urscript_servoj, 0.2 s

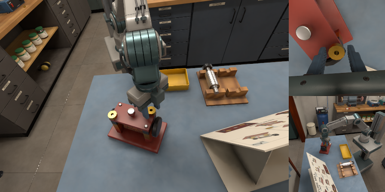R joints -6 41 -21 65 13 75 142, 679 -58 138, 1 -1 -100, -42 91 -1, 39. Torso joints 459. Camera 947 -120 548, -62 11 -77, 32 94 -12
servoj([-0.1055, 0.7185, -0.3609, 1.1427, 0.2333, 1.3101, 2.4771])
rq_move(165)
set_torso([0.459])

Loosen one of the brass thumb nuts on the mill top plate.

servoj([-0.0620, 0.7109, -0.2777, 1.1390, 0.1745, 1.3080, 2.1109])
rq_move(202)
